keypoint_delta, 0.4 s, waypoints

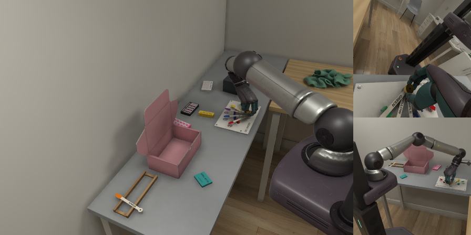R 299 795 1105, 1 100 0, 48 0 -88, 15, tips 14 31 123, 24 64 125, 6 59 124, -10 43 56, -22 42 51. Base. Camera 840, -3 59 81, 100 5 0

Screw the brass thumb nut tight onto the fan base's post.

R502500501497500507503500494t500495500i500504500m500505500r500500500l501499501 B500500500
